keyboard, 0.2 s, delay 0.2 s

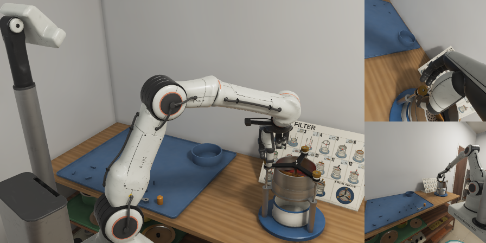R 276 762 1281, -1 100 -1, 3 1 100, 39, tips 21 36 176, 33 96 178, 9 96 177, -14 57 94, -30 56 84. Base. Camera 1036, -2 42 91, 100 4 0

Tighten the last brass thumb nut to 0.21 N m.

> x8 thumb 0 -1 0 index 0 -3 0 middle 0 -3 0
